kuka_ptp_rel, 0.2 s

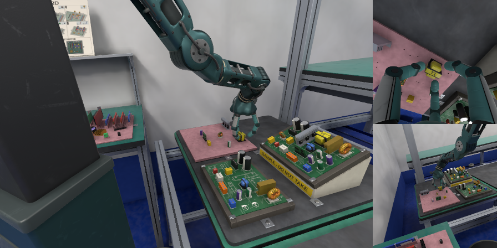R joints 38 28 47 41 -70 90, 477 -225 -8, 0 0 -100, -78 -63 0, 47, tips 0 -32 153, 28 16 153, -27 16 152. Torso joints 828. Base. Camera -208 -304 334, 83 40 -40, 41 -91 -6

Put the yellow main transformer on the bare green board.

PTP_REL {A1 0.01, A2 -0.04, A3 0.08, A4 -0.01, A5 -0.03, A6 0.02}
GRIP(37.9)
SET_thumb({thumb_x 0.0, thumb_y 5.1, thumb_z 0.0})
SET_index({index_x -5.3, index_y -2.7, index_z 0.0})
SET_middle({middle_x 4.1, middle_y -2.1, middle_z 0.1})
